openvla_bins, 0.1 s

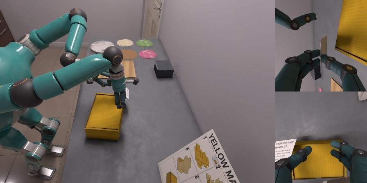R -65 43 756, 10 73 68, -5 68 -73, 41, tips 0 -30 145, 12 29 146, -12 29 146. L -121 -44 841, 82 42 40, -58 58 58, 0, tips 0 7 144, 12 -8 146, -12 -7 146. Base. Camera 1537, 8 -72 -69

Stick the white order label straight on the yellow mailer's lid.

128 128 128 128 128 128 85 128 128 128 128 128 128 128 128 128 120 141 115 128 129 129 0 128 128 128 128 128 128 128 128 128 128 128 128
